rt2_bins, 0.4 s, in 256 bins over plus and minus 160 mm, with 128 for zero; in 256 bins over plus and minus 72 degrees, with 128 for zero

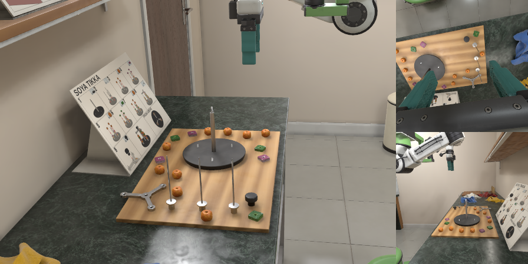R 579 306 1220, 0 0 -100, 0 100 0, 94. Base. Camera 475 1347 1494, 20 -89 -41, -98 -20 -6

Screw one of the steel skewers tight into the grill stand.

0 132 134 108 128 128 132 109 128 128 128
